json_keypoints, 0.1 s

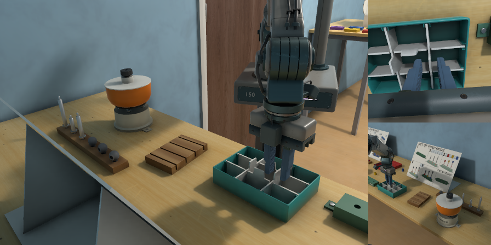R 694 84 58, 0 0 -100, 42 91 0, 24. Camera 1222 117 410, -83 -36 -43, -37 93 -5
{"arm": {"points": [693.9, 83.6, 177.5, 684.8, 64.4, 57.4, 703.2, 104.0, 57.6]}}

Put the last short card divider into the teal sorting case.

{"arm": {"points": [689.3, 86.7, 225.0, 677.8, 61.9, 104.9, 701.2, 112.6, 105.2]}}
